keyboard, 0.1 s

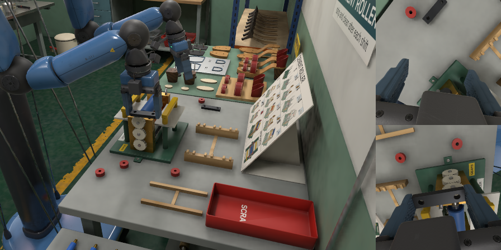R -115 446 765, 5 100 2, -97 5 24, 79. L 1 450 1074, 25 97 -7, 30 -15 -94, 92. Base. Camera 1467, 2 54 84, 100 -3 0

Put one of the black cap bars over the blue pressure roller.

R> d4 r1 w28 x13 L> d8 f7 w12 k2 q8
